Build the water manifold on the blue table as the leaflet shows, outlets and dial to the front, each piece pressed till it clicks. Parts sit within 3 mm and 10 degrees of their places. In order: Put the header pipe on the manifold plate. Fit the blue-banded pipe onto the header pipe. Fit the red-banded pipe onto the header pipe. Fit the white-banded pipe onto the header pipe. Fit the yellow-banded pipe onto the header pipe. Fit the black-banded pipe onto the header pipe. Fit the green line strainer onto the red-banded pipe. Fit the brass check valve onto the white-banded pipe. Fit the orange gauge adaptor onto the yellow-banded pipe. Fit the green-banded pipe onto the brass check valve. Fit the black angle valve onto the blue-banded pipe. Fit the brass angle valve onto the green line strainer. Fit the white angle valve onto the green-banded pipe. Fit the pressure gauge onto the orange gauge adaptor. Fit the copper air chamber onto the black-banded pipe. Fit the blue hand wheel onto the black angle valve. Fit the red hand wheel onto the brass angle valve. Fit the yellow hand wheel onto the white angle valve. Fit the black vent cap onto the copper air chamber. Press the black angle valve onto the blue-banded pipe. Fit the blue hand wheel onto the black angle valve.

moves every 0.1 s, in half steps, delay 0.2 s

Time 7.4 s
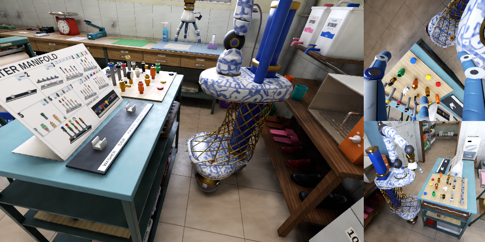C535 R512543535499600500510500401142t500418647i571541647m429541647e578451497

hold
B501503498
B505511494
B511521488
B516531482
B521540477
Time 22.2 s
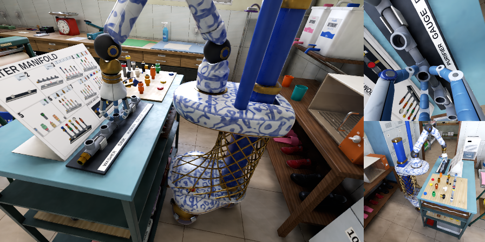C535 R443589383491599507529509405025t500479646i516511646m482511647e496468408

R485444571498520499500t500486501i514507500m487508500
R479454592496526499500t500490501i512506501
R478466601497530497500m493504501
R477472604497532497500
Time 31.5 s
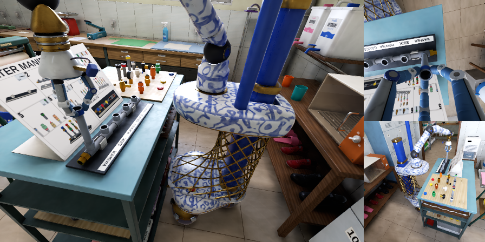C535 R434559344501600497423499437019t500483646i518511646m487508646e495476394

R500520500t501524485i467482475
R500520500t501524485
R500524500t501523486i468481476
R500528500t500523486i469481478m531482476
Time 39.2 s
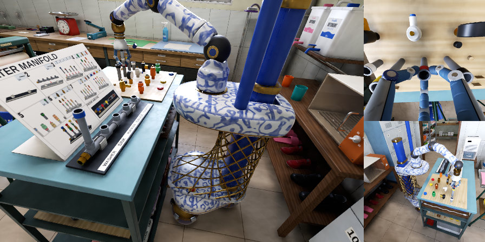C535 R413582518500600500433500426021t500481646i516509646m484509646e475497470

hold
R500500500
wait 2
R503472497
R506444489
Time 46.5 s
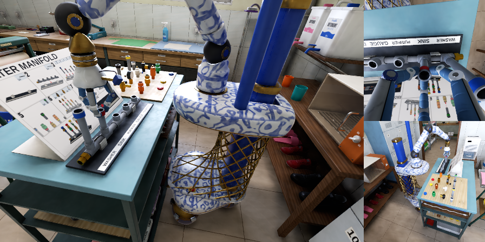C535 R438573363502600498430500429021t500481645i516510646m484508645e496470403

R498452510t500498500i501500500m499500499
R496450539t500494500i505503499m495504499
R495460573502500501500t500487502i511506501m489508501
R493474595t500488501i511507501m488508501
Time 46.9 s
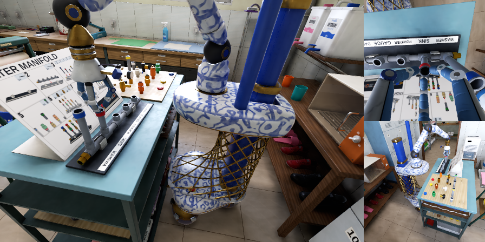C535 R438567364502600498430500429024t500479645i518511646m483508645e498468405

R492486604502500501500t500491501i508505501m491506501
R493496606504500501500
R492498608i502501500
R492500608503498503500
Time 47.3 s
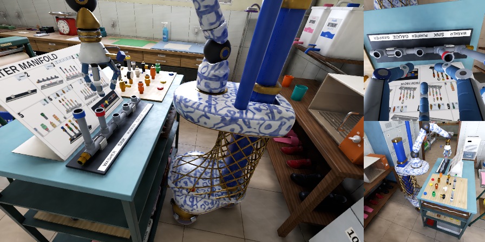C535 R437561383501600499430500429051t500466646i529517646m471516646e503462414

R492502608i501500500
R493502606504500501500
R492502608504500501500
R492502608504498501500
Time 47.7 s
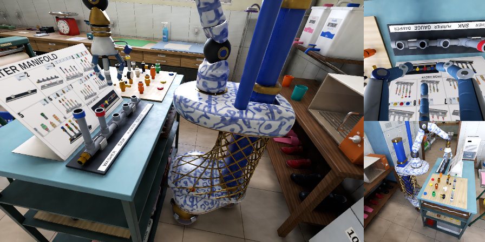C535 R435561407499600500430499428055t500464646i531518647m469518646e506459422

R492502608
R493502606503500503500
R492502608503500503500
R493502606503500503500
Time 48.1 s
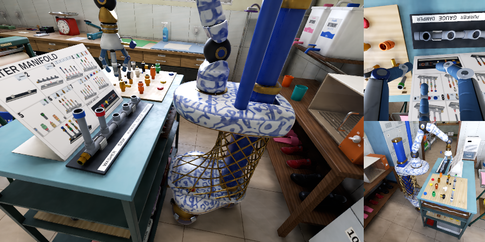C535 R433561430498600502431500428055t500464646i531518647m469518646e506459429

R492502608503500503500e485506522
R492502608504498501500
R492502608506498502500
R492502608
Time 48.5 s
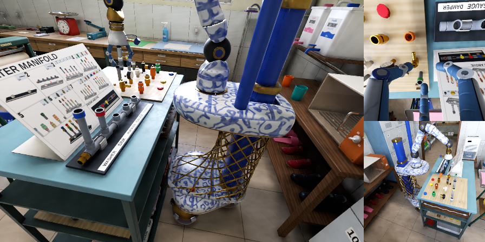C535 R432562454495600503431499428055t500464646i531518647m469518646e504460435

R493502606503500503500
R493504606503500503500
R492502608503500503500
R492502608503500503500
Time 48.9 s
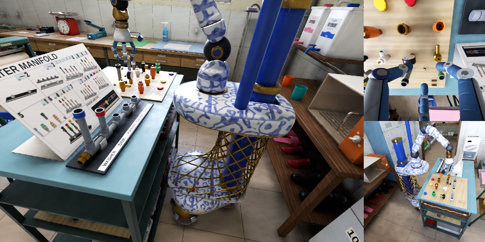C535 R430562477494600506432500427055t500464646i531518647m469518646e499463442

R492502608505498504500
R492504608
R491504605503500503500
R491506607503500503500
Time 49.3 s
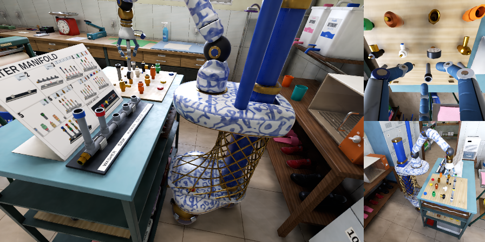C535 R429563501492599508432500426055t500464646i531518647m469518646e494468453

R491508605503500503500
R491514605503500503500
R489520605505498504500
R485534599
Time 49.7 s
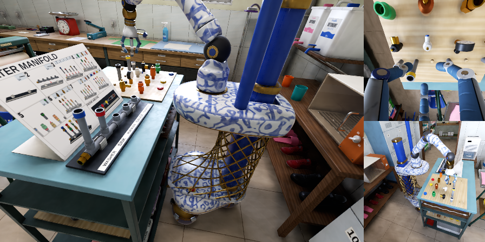C535 R427564525491599509433501426055t500464646i531518647m469518646e489478466

R484548586503500503500
R480554567
R476552549503500503500
R475544533
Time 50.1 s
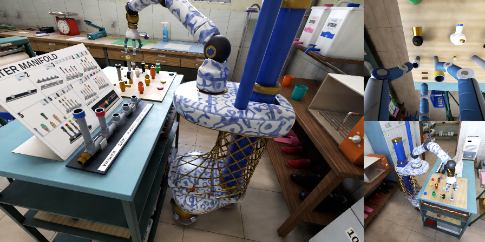C535 R424571546490599510433501425055t500464646i531518647m469518646e485494481

R479532522
R488516510
R495506502
hold
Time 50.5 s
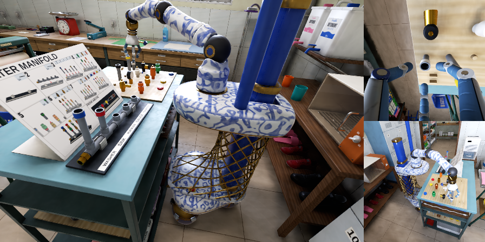C535 R420581554489599511433501425055t500464646i531518647m469518646e482510488

hold
hold
R501512498t500505500i496498500m504498500
R503526497
R501530496i496498500m504498500
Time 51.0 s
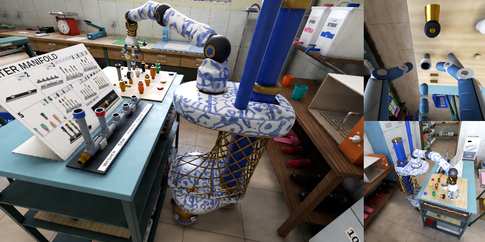C535 R419582555488599512433501425055t500464646i531518647m469518646e481511488

R501526498t500504500i496498500m504498500
R501520498t500504500i496498500m504498500
R500514500t500504500i496497500m504498500
R500506500t500504500i496497500m504498500
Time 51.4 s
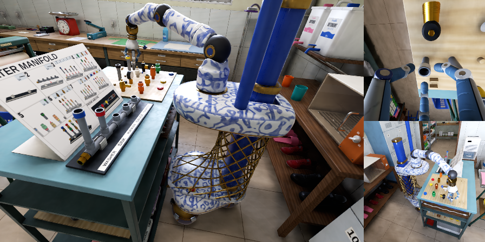C535 R419587554488599512433501425045t500470646i527515647m474515646e481512488

Rt500504500i496497500m504498500
Rt500504500i496498500m504497500
Rt500504500i496498500m504497500
Rt500504500i496498500m504497500
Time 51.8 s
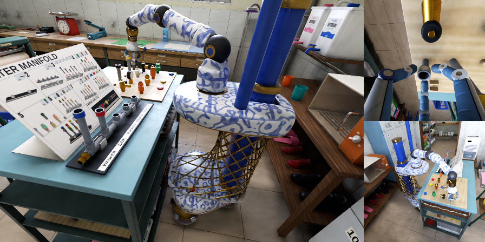C535 R419589554488599512433501425034t500475646i522512647m478513646e481513488

Rt500504500i496498500m504498500
Rt500504500i495498500m504498500
Rt500504498i494497497m506497497
Rt500512494i484491491m516491491
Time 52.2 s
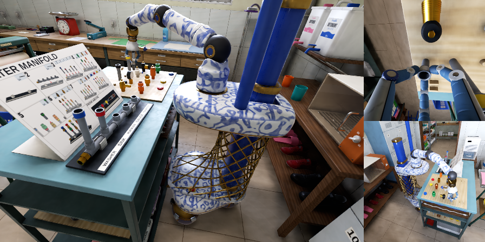C535 R419589554488599512433501425025t500480647i518510647m482510647e481513488

Rt500519490i476485484m524486484
Rt500520489i475485482m525486483
Rt500519490i475485483
R500494500m524487485
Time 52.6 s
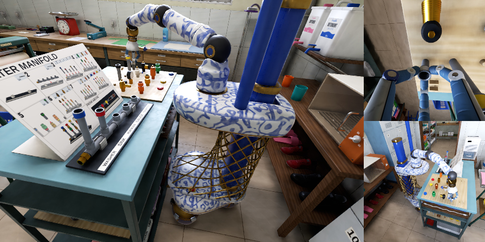C535 R419589554488599512433501425021t500481646i517509646m484509646e481513488

R501472498
R505446493m524488485
R517428476
R528420457e517400453
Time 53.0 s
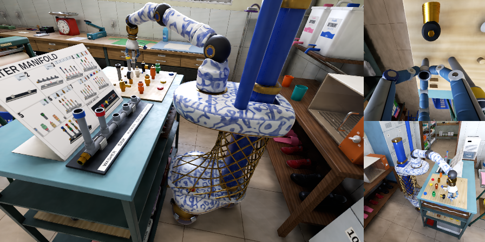C535 R420585554488599512433501425020t500482646i517509646m484508645e481511488

R536422436
R535436421
R529456408
R524472398497502497500
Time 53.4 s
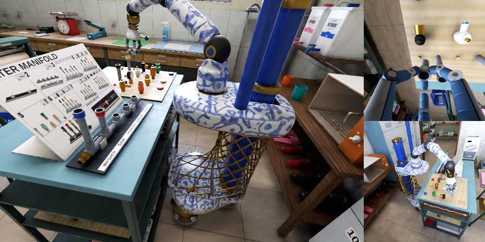C535 R426569544488598512433501425020t500482646i517509646m485508645e485492479

R518484394
R514492392
R510496391
R509496393
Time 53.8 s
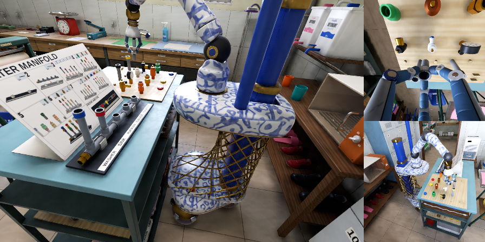C535 R430564522488599512433501426020t500482646i517509646m485508645e492474464

R509496393
R509498393499502497500
R510498391
R509498395
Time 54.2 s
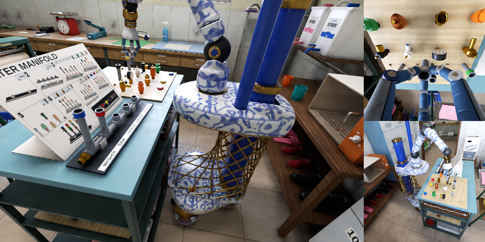C535 R432563498489599512433501426020t500482646i517509646m485508645e498465451

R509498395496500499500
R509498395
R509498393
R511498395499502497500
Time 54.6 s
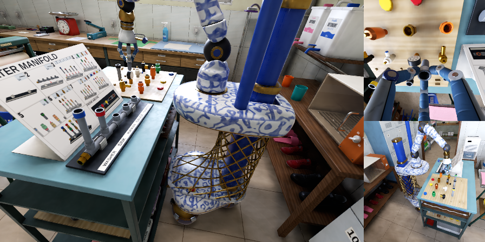C535 R434563475489599511432500427020t500482646i517509646m485508645e504460441

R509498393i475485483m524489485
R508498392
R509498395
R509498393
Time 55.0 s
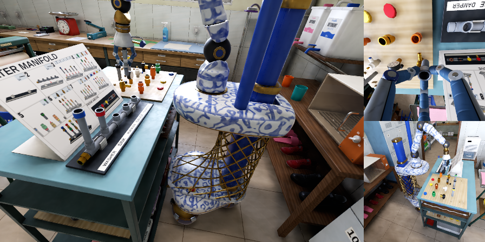C535 R436563451490599511431501427020t500482646i517509646m485508645e510457434

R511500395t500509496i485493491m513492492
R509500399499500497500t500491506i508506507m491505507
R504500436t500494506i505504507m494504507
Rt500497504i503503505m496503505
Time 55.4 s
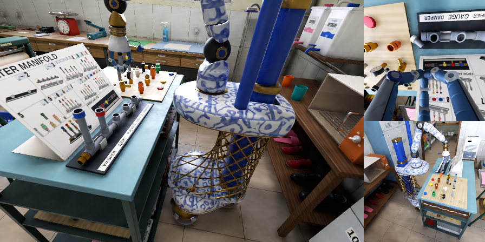C535 R438562428490599511431501427000t500492642i506502641m495502640e512456428

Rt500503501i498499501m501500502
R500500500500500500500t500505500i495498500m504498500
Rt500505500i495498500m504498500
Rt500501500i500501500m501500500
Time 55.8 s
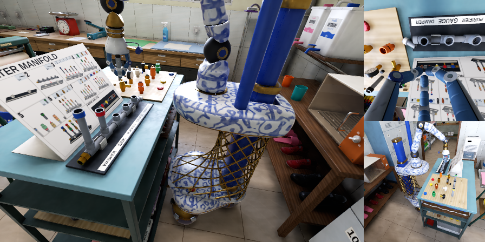C535 R439562422491599510431501427006t500488647i509505647m490506647e512456426

R504506508498508499500t500492500i508504500m493504500
R508516514498520499500t500486500i512507500m488507500
R510520514496536499500t500483500i516509500m484509500
R509518512496554501500t500485500i514508500m486508500
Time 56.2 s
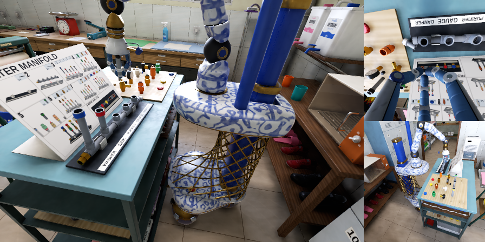C535 R439564423492599510428501431010t500486647i511506647m489506647e512457426

R507514511494562500500
R505514510494566500500
R505514510494566498500
R505512510494564498500
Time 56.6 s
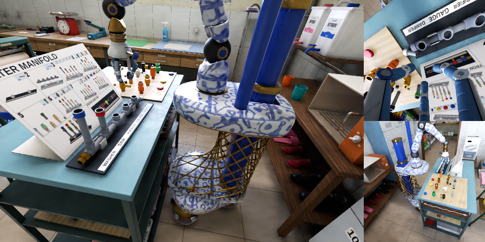C535 R441567426496600508406499465044t500469647i526515647m474515647e510457425

R505512510494564500500
R505512508494566500500
R507512509492566499500
R505512510492564499500
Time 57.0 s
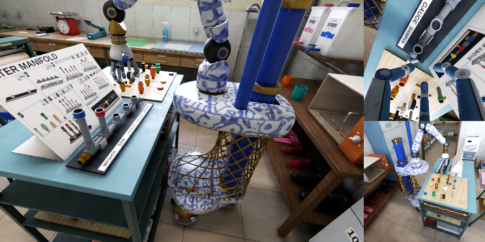C535 R442570428500600505401500514046t500469647i527516647m473516647e507458425

R505512510494564498500
R507512509494564498500
R507512509494564500500
R505512510494564500500
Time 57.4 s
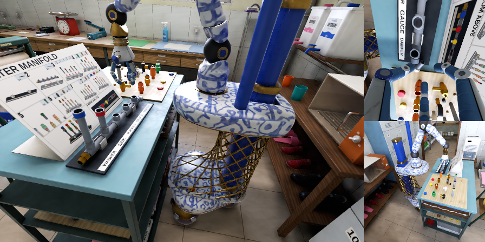C535 R443573429502600498420503559046t500469647i527516647m473516647e505459425

R505512510494564500500
R507512509494566500500
R507512509494566500500
R507512509494564498500
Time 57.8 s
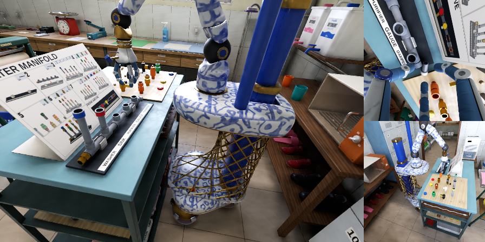C535 R445576431500600492457507590046t500469647i527516647m473516647e505460425

R505512510494564498500
R507512511494564500500
R507514509494566500500
R507514509494564500500
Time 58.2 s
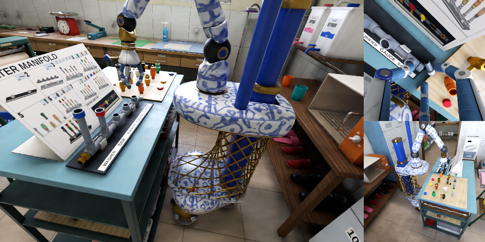C535 R446579433496599488505512599046t500469647i527516647m473516647e504460425

R509516510494560500500
R510518512494556498500
R511522517496540499500
R510524519
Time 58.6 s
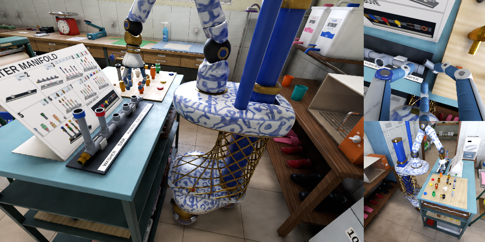C535 R448582435491599486550517585046t500469647i527516647m473516647e504460425

R510518514
hold
hold
hold
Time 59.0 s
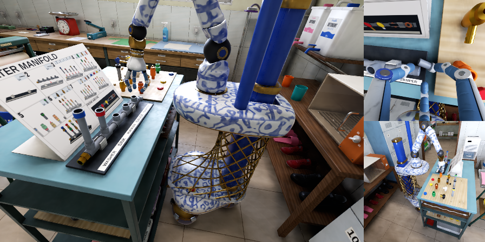C535 R450587439489598486560517578046t500469647i527516647m473516647e502461427

hold
R497522497500498500500e479512492
R496542494500496500500
R494548493
R498540495
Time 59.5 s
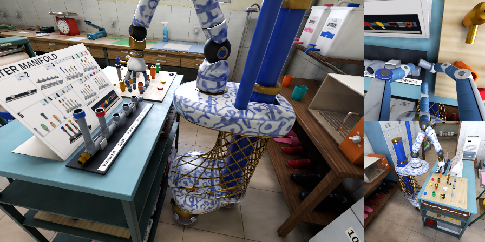C535 R450588438489598486559517579046t500469647i527516647m473516647e500462426

R499524496
hold
hold
hold
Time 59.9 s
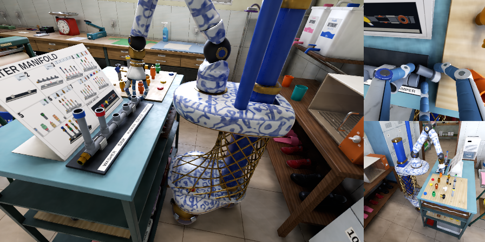C535 R449597437490599486558517579046t500469647i527516647m473516647e493466426

R500500500
R500504500
R500506500
R498506499
R498506499
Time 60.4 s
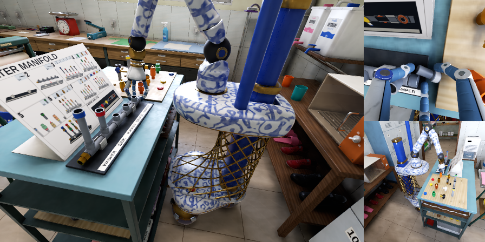C535 R449597437490598486558517579046t500469647i527516647m473516647e493466426

R500506500
R500506500
hold
hold
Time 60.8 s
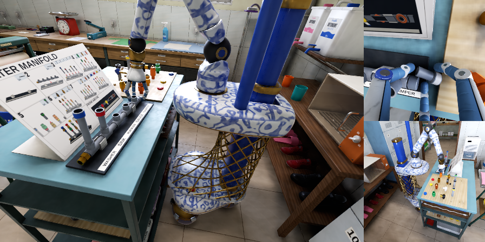C535 R448599437490598486558517579046t500469647i527516647m473516647e492467427

hold
hold
hold
Ri494497502m499500500
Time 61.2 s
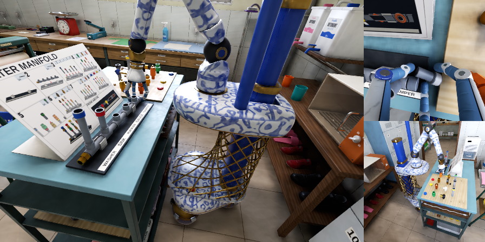C535 R448599437490598486558517579046t500469647i527516647m473516647e491467427

Rm506497502
Ri494497502
Ri494496501m506497502
Ri493495499m505496501
Ri491495498m505496501
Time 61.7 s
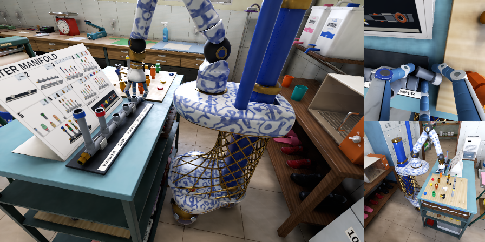C535 R448599437490599486558517579040t500469647i522513649m476514648e492467427

R498502499i491495498m505495501
Ri491495498m505496501
Ri491495497m506496500
Ri490495496m508497499
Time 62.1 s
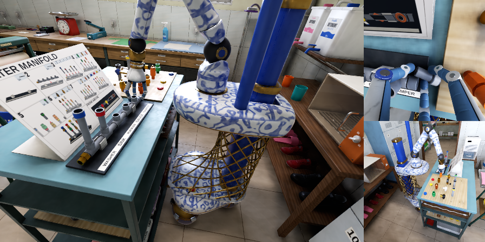C535 R448599437490599486558517579030t500469647i514508648m481510649e492467427

Ri490497496
Rm507499499
hold
Ri488496495m502501498
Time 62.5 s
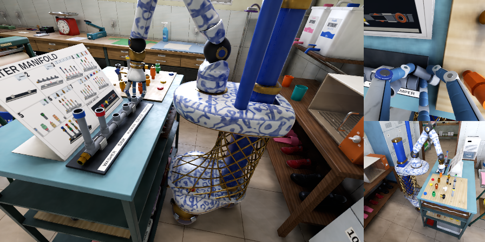C535 R449598437490599486558517579027t500469647i514505649m482507650e492467426

Ri487496494
hold
Ri488497495m504500499
Ri489497495
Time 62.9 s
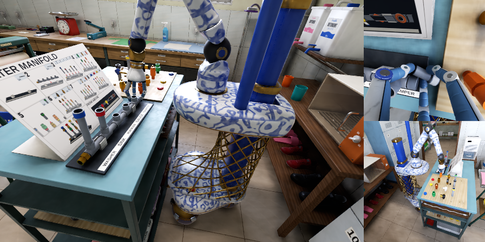C535 R448599437490599486558517579027t500469647i513505648m481508649e492467426

hold
Rm504500499
Rm504500498
hold
Rm503500498
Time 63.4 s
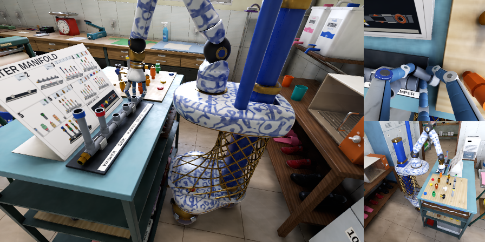C535 R448599437490599486558517579027t500469647i512505648m481508649e492467427

hold
hold
R501498498
R498494499
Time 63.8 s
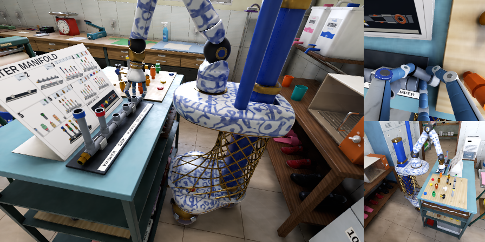C535 R448599437490599486558517579027t500469647i512505648m480508648e492467427

R496488499m504499498
R496480501
R499460502
R505442508
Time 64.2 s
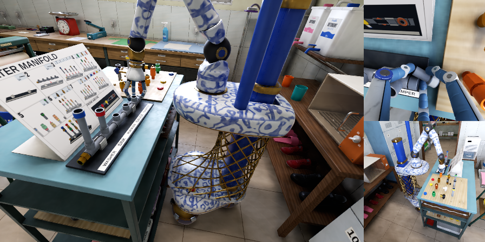C535 R447597437490599486559517579027t500469647i511505648m479508648e492467426

R519432530503500499500
R530432558506500496500
R540446578507500494500
R543466592507500492500
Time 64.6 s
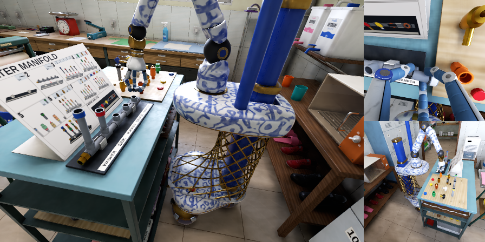C535 R450585441490599487558516580027t500469647i508503646m477508648e501461426

R542486601509500493500
R539500602509498493500
R539508604510500491500
R536512605510500491500
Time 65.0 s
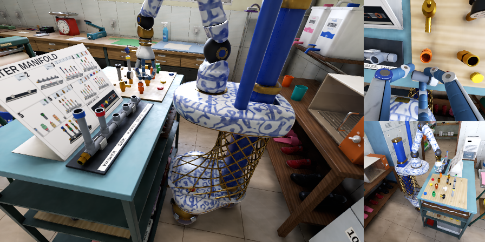C535 R459578462494600493559509580026t500469647i508502646m477509648e508458431

R536514605511500493500
R536518605511500493500
R535518602511500493500
R535520602511500493500
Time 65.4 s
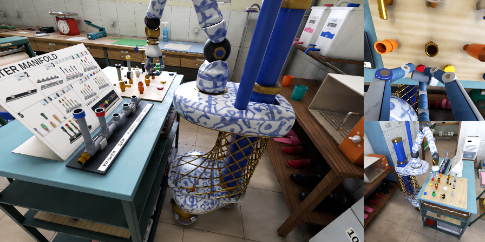C535 R467581484500600499559501581026t500469647i508502646m477509648e503460437

R535524598508500495500
R533528591508500496500
R526534575508500496500
R518536556
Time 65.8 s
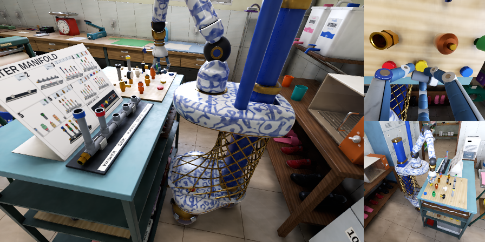C535 R475586506504600505559493580026t500469647i508502646m477509648e495466447

R509534533
R505528515
R501516503
hold
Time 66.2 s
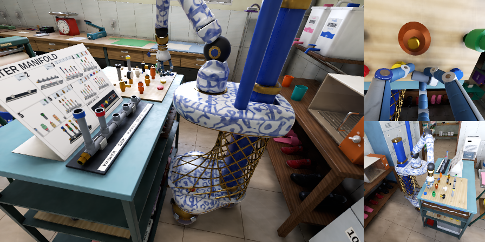C535 R479593517506600507559491580026t500469647i508502646m477509648e490472457

R500500500
hold
hold
R497500508497512501500
R495500513497524503500
